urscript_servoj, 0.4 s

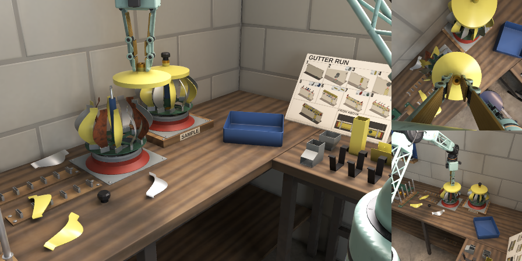R joints 7 37 85 0 57 -136, 878 -107 1118, 1 1 -100, -78 -62 -1, 26. Torso joints 149. Base. Camera -42 624 1371, 64 -67 -38, -73 -69 -1
servoj([0.1280, 0.6479, 1.4815, 0.0086, 0.9994, -2.3781])
rq_move(218)
set_torso([0.149])
set_base([0.000, 0.000, 0.0000])

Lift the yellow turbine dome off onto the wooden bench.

servoj([0.1892, 0.6167, 1.6342, 0.0004, 0.8899, -2.4350])
rq_move(234)
set_base([0.000, 0.000, 0.0001])
